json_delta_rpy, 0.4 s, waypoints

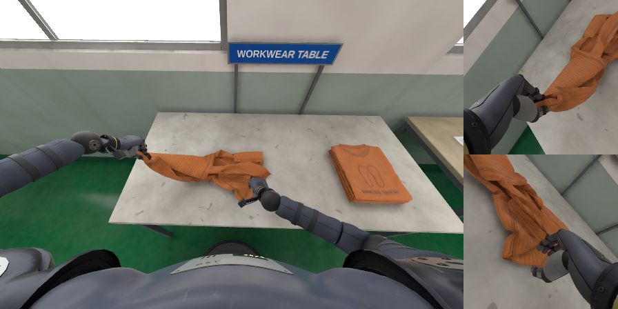R 412 -104 53, 4 1 -100, 98 19 5, 37, tips 15 21 124, 21 72 125, 4 74 125, -13 74 122, -28 76 110. L 515 393 223, 0 0 -100, -90 44 0, 0, tips 14 -35 124, 22 -49 125, 3 -49 127, -13 -47 122, -28 -90 109. Base. Head 0 55. Camera 123 0 792, 57 0 -82, 0 -100 0

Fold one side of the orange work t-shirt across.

{"right": {"position": {"x": 0.3, "y": 3.9, "z": -21.5}, "rotation": {"roll": 0.1, "pitch": -0.3, "yaw": -5.0}, "grip": 0.40, "thumb": {"thumb_x": 0.0, "thumb_y": -1.6, "thumb_z": 0.2}, "index": {"index_x": 0.0, "index_y": 0.7, "index_z": -0.1}, "middle": {"middle_x": -0.3, "middle_y": 0.2, "middle_z": -0.3}, "ring": {"ring_x": 0.0, "ring_y": 0.7, "ring_z": 0.0}, "little": {"little_x": 0.1, "little_y": -0.4, "little_z": 0.0}}, "left": {"position": {"x": -0.1, "y": 0.2, "z": 0.3}, "thumb": {"thumb_x": 2.8, "thumb_y": -17.9, "thumb_z": -6.2}, "index": {"index_x": -2.8, "index_y": 9.8, "index_z": -3.7}, "middle": {"middle_x": 1.1, "middle_y": 6.9, "middle_z": -3.3}, "ring": {"ring_x": 0.1, "ring_y": 0.3, "ring_z": -0.5}, "little": {"little_x": 0.4, "little_y": 0.0, "little_z": 0.1}}, "head": {"pan": -0.1, "tilt": 0.0}}
